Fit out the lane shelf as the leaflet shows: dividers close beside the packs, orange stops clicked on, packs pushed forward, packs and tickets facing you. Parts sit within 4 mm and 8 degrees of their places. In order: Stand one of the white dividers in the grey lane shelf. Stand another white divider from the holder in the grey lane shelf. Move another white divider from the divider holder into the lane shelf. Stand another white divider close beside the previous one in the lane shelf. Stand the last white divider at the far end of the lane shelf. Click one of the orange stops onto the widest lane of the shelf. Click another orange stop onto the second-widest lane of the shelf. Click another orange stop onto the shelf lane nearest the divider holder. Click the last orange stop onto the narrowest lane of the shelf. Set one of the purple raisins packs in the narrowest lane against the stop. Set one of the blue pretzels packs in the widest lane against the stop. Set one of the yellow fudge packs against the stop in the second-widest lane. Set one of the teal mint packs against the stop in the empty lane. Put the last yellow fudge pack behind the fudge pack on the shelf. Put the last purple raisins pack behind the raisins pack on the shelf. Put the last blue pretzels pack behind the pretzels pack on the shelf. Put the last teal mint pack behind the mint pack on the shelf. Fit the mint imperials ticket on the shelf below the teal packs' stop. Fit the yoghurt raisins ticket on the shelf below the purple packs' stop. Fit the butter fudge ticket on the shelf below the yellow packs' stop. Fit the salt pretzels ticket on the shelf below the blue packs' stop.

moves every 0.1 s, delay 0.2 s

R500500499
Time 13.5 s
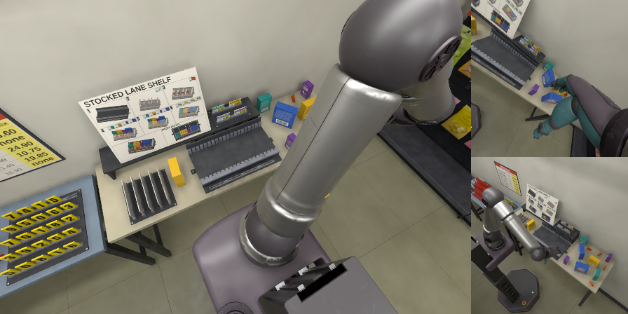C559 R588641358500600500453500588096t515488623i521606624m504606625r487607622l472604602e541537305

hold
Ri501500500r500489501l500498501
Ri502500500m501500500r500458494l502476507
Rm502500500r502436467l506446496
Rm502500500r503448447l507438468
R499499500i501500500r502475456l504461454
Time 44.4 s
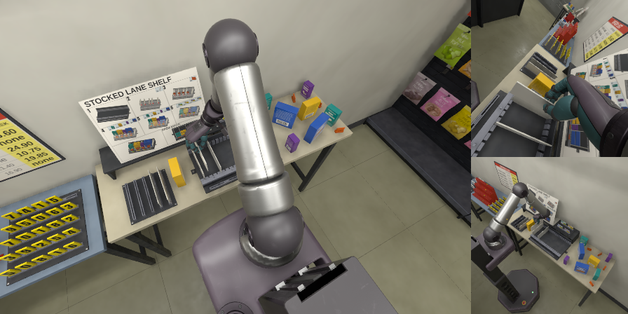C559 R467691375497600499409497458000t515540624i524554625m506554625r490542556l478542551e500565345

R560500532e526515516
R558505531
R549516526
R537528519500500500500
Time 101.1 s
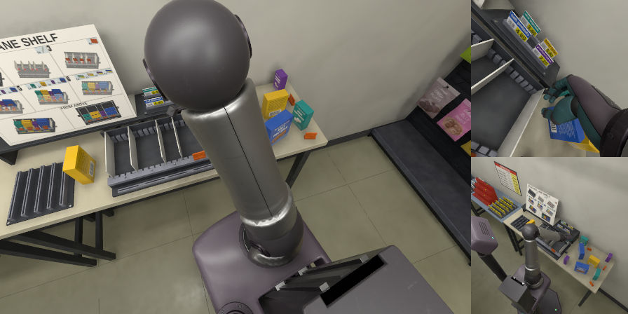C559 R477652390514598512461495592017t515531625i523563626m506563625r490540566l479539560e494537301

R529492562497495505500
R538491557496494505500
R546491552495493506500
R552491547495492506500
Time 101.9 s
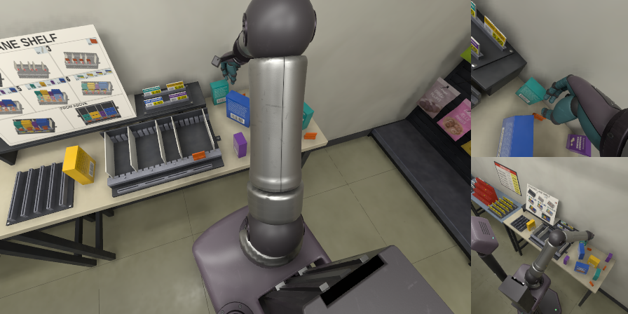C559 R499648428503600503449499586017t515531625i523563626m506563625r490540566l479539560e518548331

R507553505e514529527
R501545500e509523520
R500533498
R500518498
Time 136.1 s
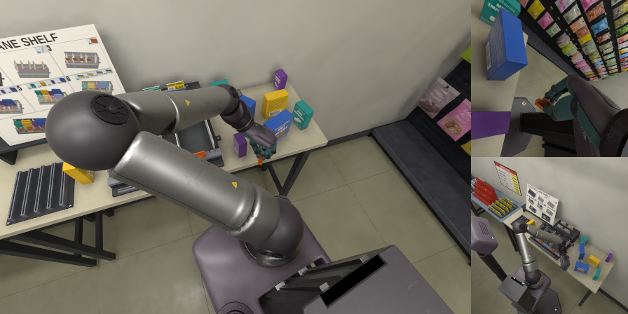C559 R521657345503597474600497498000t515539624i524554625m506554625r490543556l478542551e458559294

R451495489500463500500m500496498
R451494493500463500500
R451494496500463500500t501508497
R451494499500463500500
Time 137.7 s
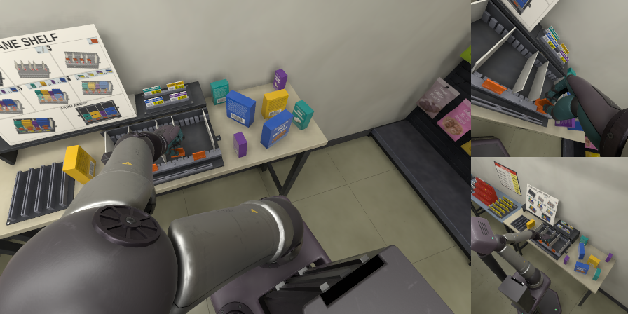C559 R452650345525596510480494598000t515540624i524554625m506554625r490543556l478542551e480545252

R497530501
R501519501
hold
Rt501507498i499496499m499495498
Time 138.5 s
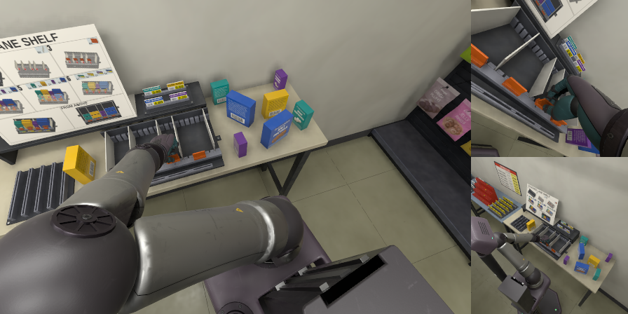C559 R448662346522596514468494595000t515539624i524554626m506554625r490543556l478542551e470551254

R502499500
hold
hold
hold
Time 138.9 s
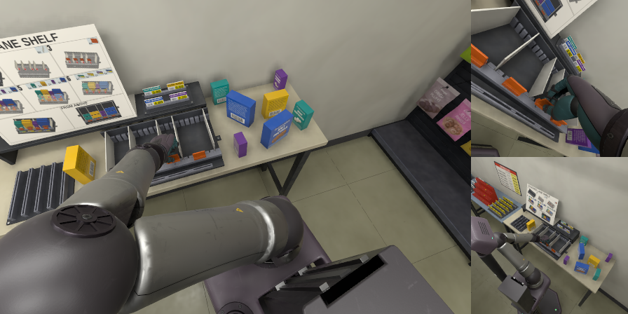C559 R448662346522597514468494595000t515539625i524554625m506554625r490543556l478542551e470551254

R501505500502500500500
R501510500503500501500
R501513500
R501512500
R501510500501500500500
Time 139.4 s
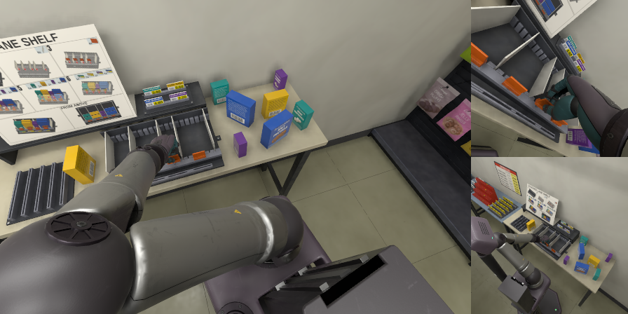C559 R448663346522596515468492595000t515539625i524554625m506554625r490543556l478542551e468554252

R501509500
hold
hold
Rt500509497
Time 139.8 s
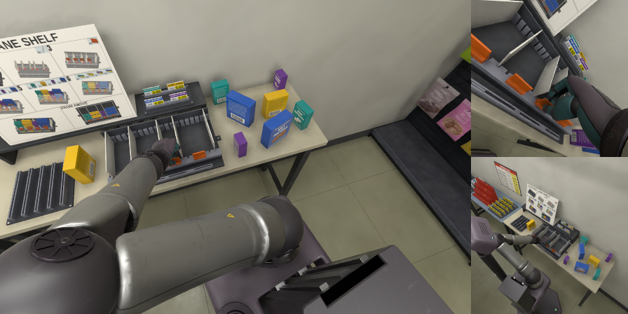C559 R448667346522596517468491594000t515539625i524554625m506554625r490543556l478542551e464558251

Rt500510496m500495497
Rt501511495i499495498
R501502500t501514495i499494498m500493497
R501504500t502519493i498491497m500491496
R501507500t502520492
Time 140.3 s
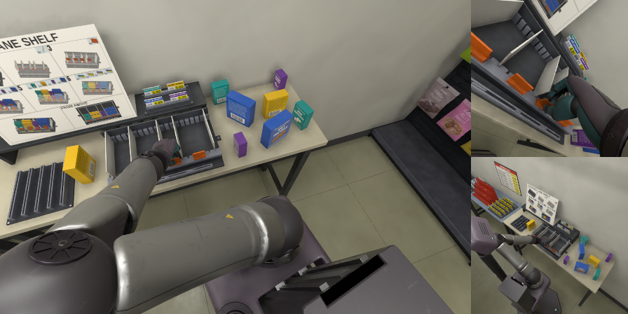C559 R448667346522596517468491594000t515539624i524554625m506554625r490543556l478542551e464558251

R501510500m499491495
R502512500
Rt503521491i498491496
hold
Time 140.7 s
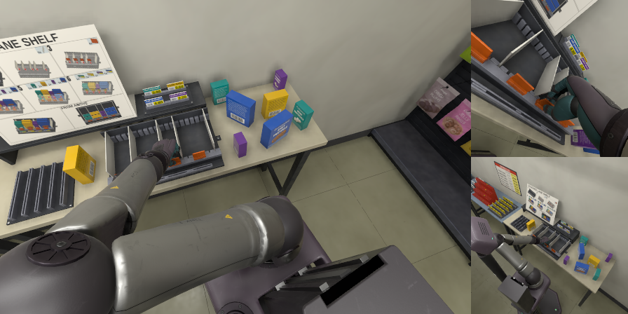C559 R447668347521596517468490594000t514539624i523553625m507553625r490543556l478542551e463559251

hold
R502508500
R502505500
R502501500
R502499500t502516494i499493497m500494497
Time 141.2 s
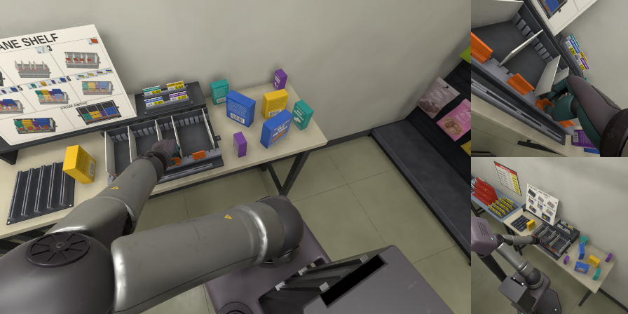C559 R447668347521596517469490594000t514539624i523553625m506553624r490543556l478542551e462559251

R502498500t501505498i499498499m500498499
R502497500t500499500i500501500m500501500
Rt499497500i500503500m500503500
Rt499495500i500505500m500505500
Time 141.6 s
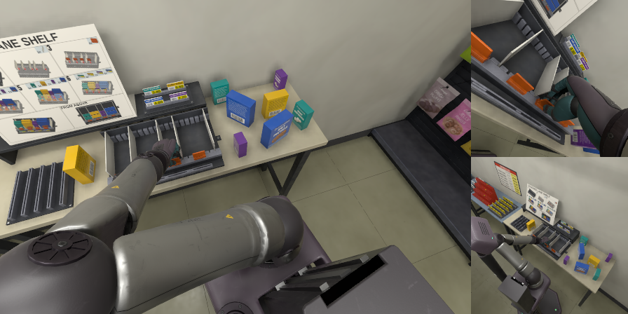C559 R448667346522596517468491594000t514538624i523553625m506554625r490543556l478542551e464558251

Rt500493500i500508500m500508500r500500503l500499504
Rt501495500r500499503l500499503
Rr500498507l501498506
R501498500t501495500i500506500m500506500r500499504l500500503
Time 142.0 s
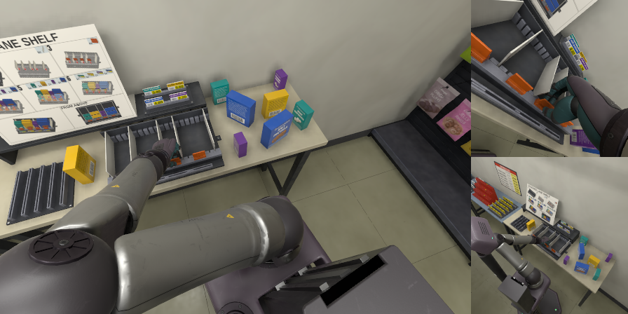C559 R448667346522596517468491594013t514532624i523560625m506560625r490542557l478541552e464558251

R501490500t500486500i500515500m501514500l500500503
R502479501r500500502l500500502
R507465506499502502500
R514456513499505503500m500503500r500500502
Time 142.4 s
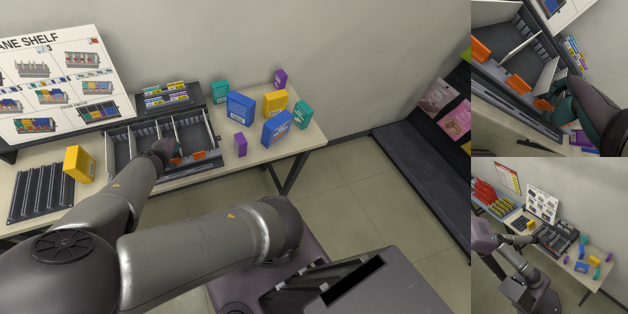C559 R448665346522596517468491594033t515523624i524571625m506571625r490541562l478540557e465557251

R526457525498509504500r500500502l500500501
R536465535498513506500
R544478544498516507500
R548488548498518508500r500499501
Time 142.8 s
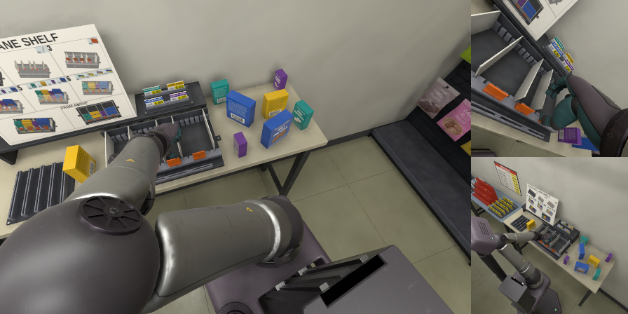C559 R453651352519597514475491596045t515517624i524577625m506577625r490541565l478540558e476547255

R549494549498519509500l501499501
R549496549499519509500
R550497549499519509500
R550497548500518509500
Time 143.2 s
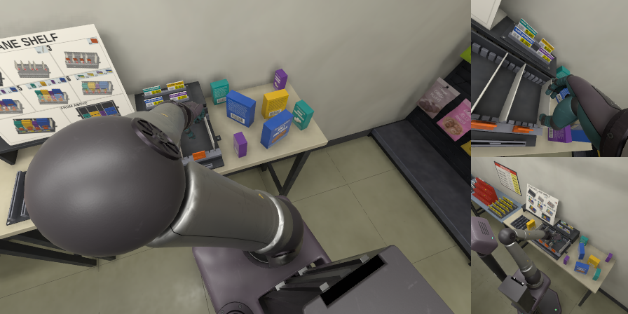C559 R468647368512599508497493600045t515517624i524577625m506577625r490540566l478539559e480541268

R550497548501518509500
R550496548501518509500
R550496548502519509500
R551496548502519509500
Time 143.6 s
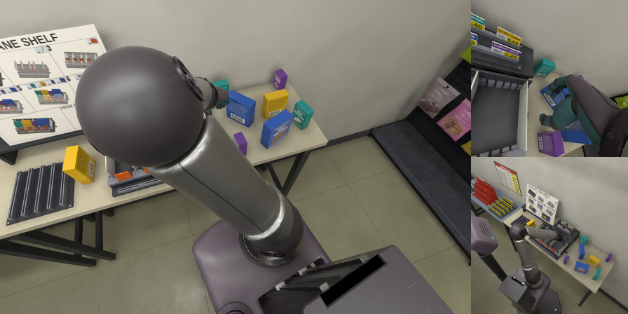C559 R485646384503600506519494598045t515517624i524577625m506577625r490540566l479539560e483539284

R551497548503519509500
R550497547503518509500
R550497547504518509500
R550497547504519509500
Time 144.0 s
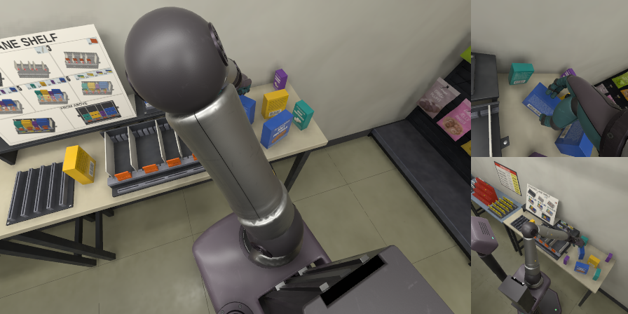C559 R501645401493599508541496591045t515517624i524577625m506577625r490540566l479539560e487540300

R550497547505519508500
R550497546505519508500
R549497546505518507500
R549497546506518507500e517519539
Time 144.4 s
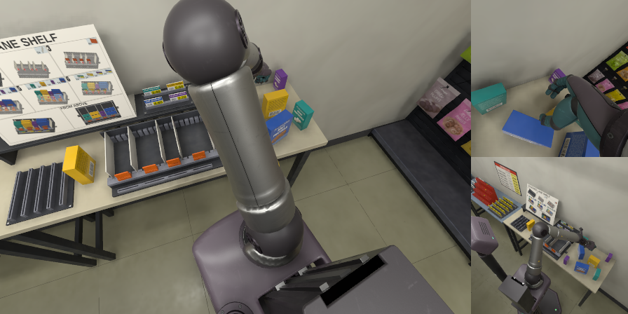C559 R518645418486598515561497579045t515517624i524577625m506577625r490540566l479539560e493543315

R549497546506518507500
R549498546507519507500
R548499546507519506500
R545503544507518506500
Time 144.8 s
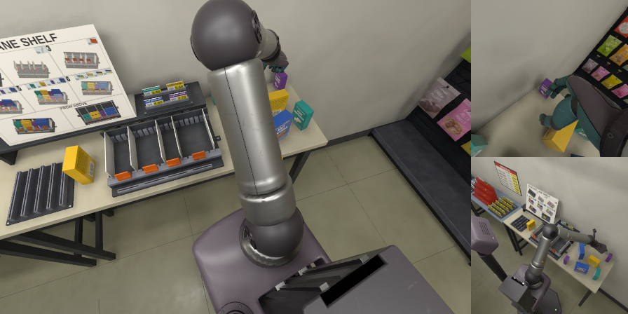C559 R534644435481595524577499564045t515517624i524577625m506577625r490540566l479539560e498550329

R539515537507515504500
R531527528506512503500
R518531516
R508527508502504501500
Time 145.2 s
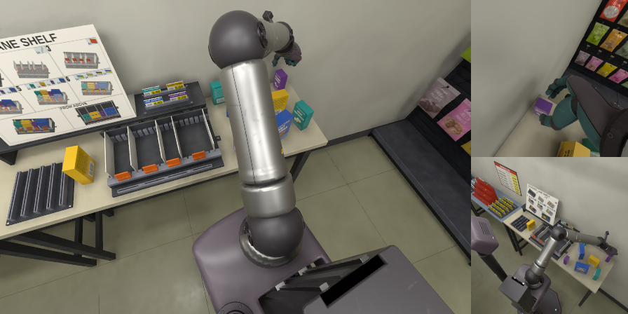C559 R549646450481592535588500547045t515517624i524577625m506577625r490540566l479539560e503560342

R502516501
hold
hold
hold
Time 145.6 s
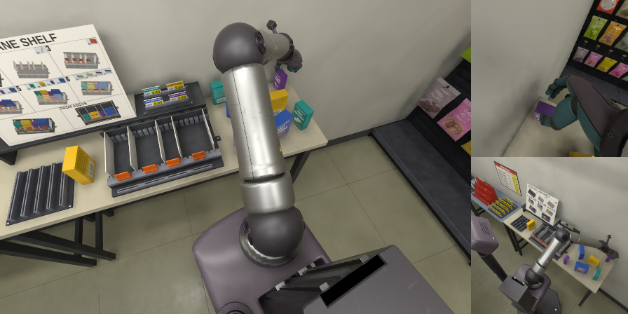C559 R553655453482591538591500542045t515517624i524577625m506577625r490540566l479539560e503568348

R500500499
hold
hold
hold
R500499498
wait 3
R499506499
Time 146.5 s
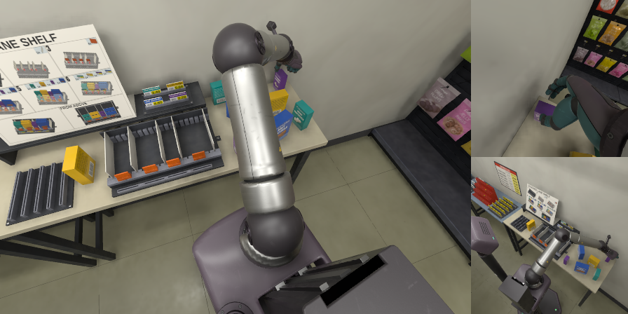C559 R553655453482591538591500542045t515517624i524577625m506577625r490540566l479539560e503569348

R499512498
R499519498
R500520498
R500519498
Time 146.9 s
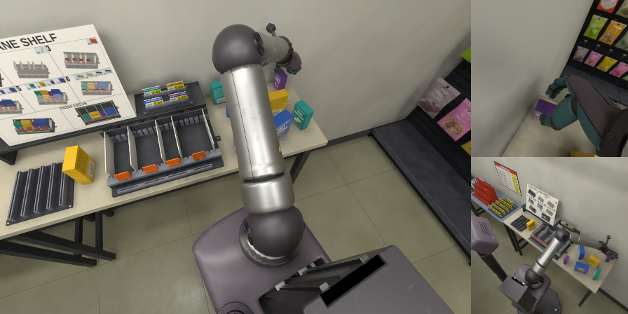C559 R552658453482591538591500542045t515517624i524577625m506577625r490540566l479539560e503570349

R500516498t500505500i500496500m500495500
R500511498
R500506499i500496500
Rt500503500i500496500m500495500
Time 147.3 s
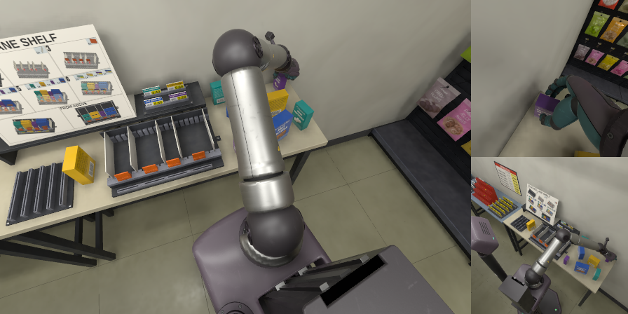C559 R552664453482591538591500542041t515519624i524575625m506574625r490540566l479539560e503573351

Rt500503500i500496500
Rt500503500i500496500m500495500
Rt500503500i500496500m500495500
Rt500499500i500496500m500501500
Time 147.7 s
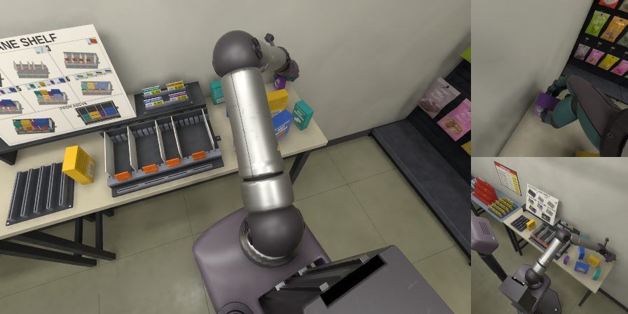C559 R552666453482591538591500542032t515523624i524570625m506569625r490540566l479539560e503574351

Ri500496500m500501500
Rt501505499i500499500m500497499
Rt502517496i499495498m500491497r500501498l500501498
Rt503527492i499490497m499486495r500500497l501500497
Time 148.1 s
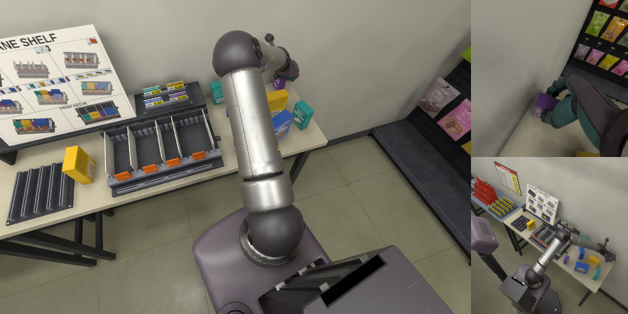C559 R552666453482591538591500542031t515522624i524567625m506569625r490540566l479539560e503574352

R501497499t503528491i498488496m499486495
R501489499i498487497r500500497l501500497
R501477499r500500497
R500461499t502526491l500500498
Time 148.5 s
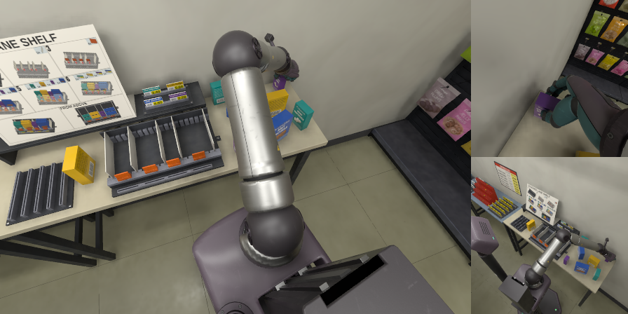C559 R552665453482591538591500542027t515525624i523567625m506567625r490540563l479539557e503574351

R499447498i499487496r500500497l500500498
R496437495500498500500
R491435490500496500500r500501497l500501498
R480443479501491500500
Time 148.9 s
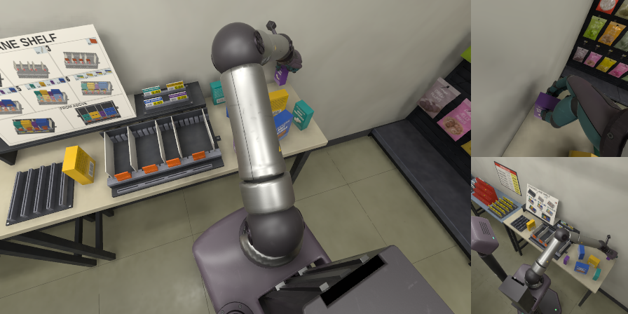C559 R552652452482591538591500542026t515526624i523567625m506567625r490540560l479539554e503568348

R468456469501487501500
R457472459501483501500r499501498l500501499
R451485454501481501500
R449494452501479501500
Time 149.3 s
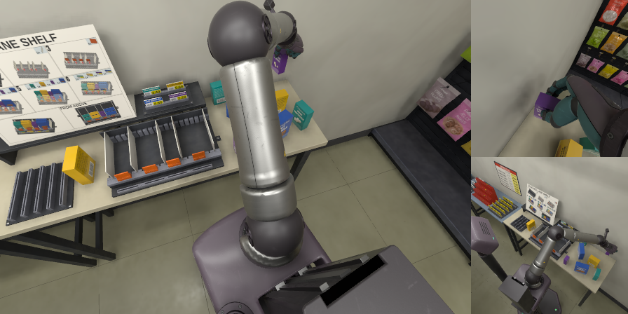C559 R545634445478590537585500552026t515526624i523567625m506567625r490541558l479540552e503554336

R449497452501479501500
R449497452501479501500t501526491r500502499l500501499
R449497452501479502500
R449496452501479502500
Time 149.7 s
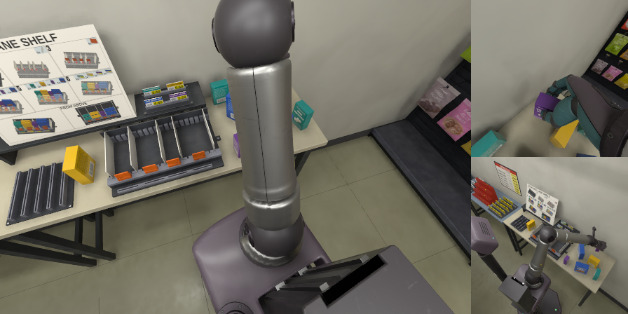C559 R527631429469589532571499571026t515526624i523567625m506567625r490541556l478541552e507541319

R450496453501479502500
R449496453500479502500
R449497453500479502500
R449497453500479502500
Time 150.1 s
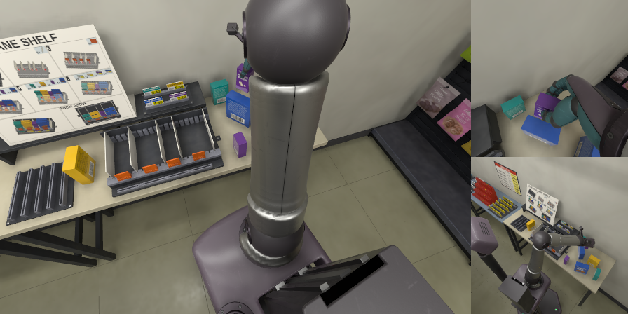C559 R508630413460588524551499586026t514526624i523567625m506567625r490543556l478542551e516534305

R449496452500479502500
R449496452500479502500
R448496453500479502500
R448497454500479502500
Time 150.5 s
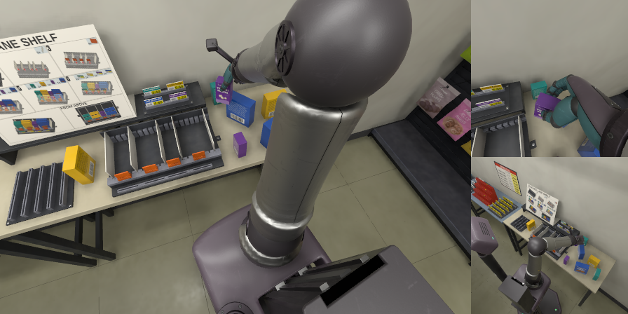C559 R490629396454588514528500596026t514526624i523567625m506567625r490543556l478542551e523531295

R448497454500479502500e509499486
R448497453500479502500
R449497453500479502500t503526492m500485494
R448498453499479502500
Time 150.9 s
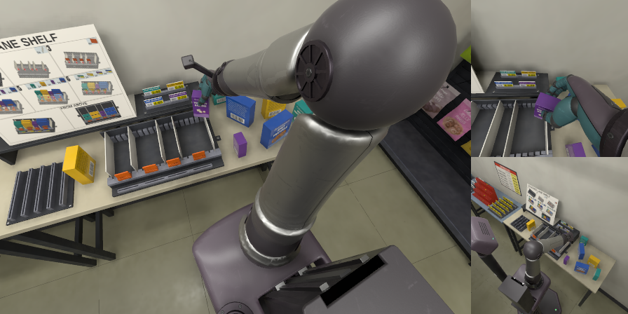C559 R472628379451587502503500600026t514526624i523567625m506567625r490543556l478542551e527530288

R449502455499480503500
R456513461499482502500
R465525469499486502500
R479532481499491501500
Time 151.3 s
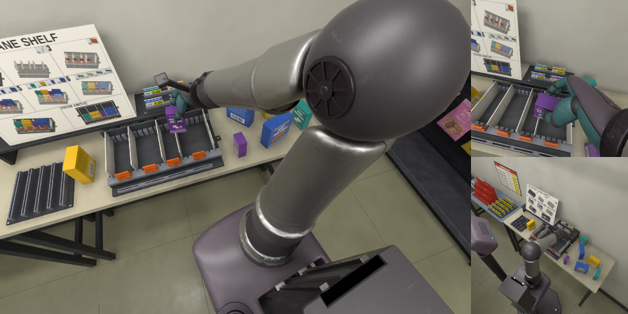C559 R454629363450586490479500598026t514525624i524566625m507567625r490543556l478542551e527530285

R490529491
R497518497
R500508498
hold
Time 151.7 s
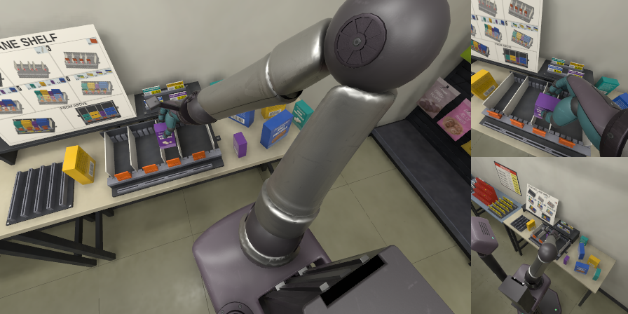C559 R447639356450585484469500595026t514525624i524566625m507567625r490543556l478542551e537535303

hold
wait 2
Rt504527491m498485494
R501499500
hold
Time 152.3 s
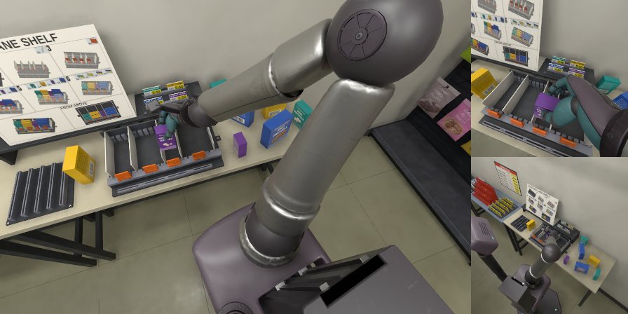C559 R447640356450585484469500595026t514525624i524566625m507567625r490543556l478542551e539536307

R502499500
hold
hold
hold
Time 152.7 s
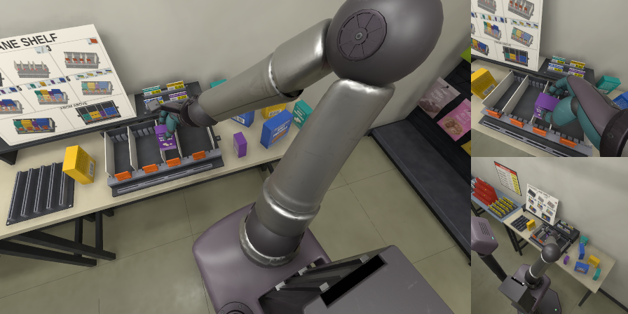C559 R447640356450585484469500595026t515525624i523566625m506566625r490543556l478542551e539536307

R500505500501498501500
R499510500
R501510500501498501500
R503507501
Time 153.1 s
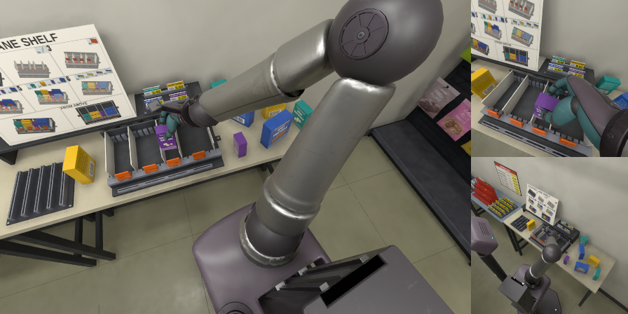C559 R447641357450585484468500595026t515525624i523566625m506566625r490543556l478542551e540537308

R503506500501499499500
R501509498501500498500
R498515497502500496500
R495522496502500494500
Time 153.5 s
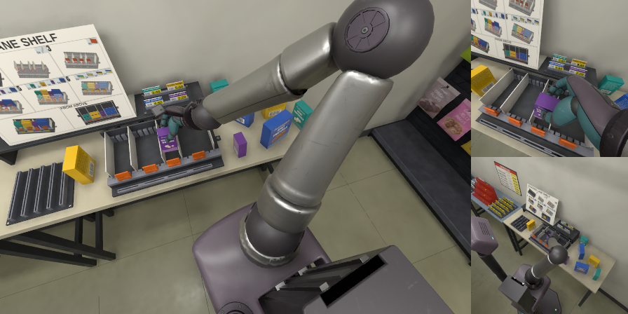C559 R447644357451585484467499594026t515525624i523566625m506566625r490543556l478542551e544541315

R494527496502500493500
R495529495502500493500e482513529
R497525496502500495500e490515528
R499519497t502527491m500486494e497516524
